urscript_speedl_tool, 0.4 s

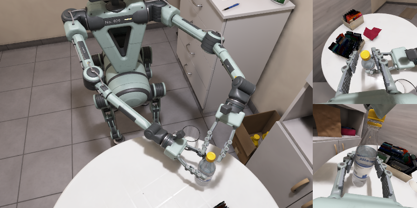R 177 828 352, 81 18 -56, -57 0 -82, 56. L 182 712 358, -42 58 -70, -86 0 52, 43. Camera 1659, -1 78 62, 100 1 0

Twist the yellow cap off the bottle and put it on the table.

speedl(in_tool([0.000, 0.000, 0.000, 0.00, 0.00, 0.00]), a=5) # right
rq_move(137) # right
speedl(in_tool([0.001, 0.000, 0.002, -0.16, 0.00, 0.11]), a=5) # left
rq_move(248) # left
